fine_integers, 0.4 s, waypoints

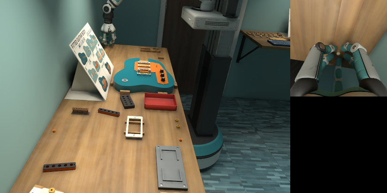R 675 -182 32, 0 0 -100, 70 -71 0, 30, tips 0 -23 147, 22 -7 147, 13 18 146, -14 19 147, -22 -7 147. Base. Camera 600 1634 600, -11 -87 -49, -99 9 7
67456,-18184,3172,-29057,-11933,-3,2983,0,-2321,14685,2203,-717,14694,1309,1821,14639,-1373,1857,14699,-2164,-691,14677,0,0,0

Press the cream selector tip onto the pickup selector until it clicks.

67430,-18162,2520,-29062,-11941,-36,3051,0,-2320,14689,2182,-720,14691,1280,1840,14615,-1375,1918,14720,-2131,-671,14689,-16,3,2
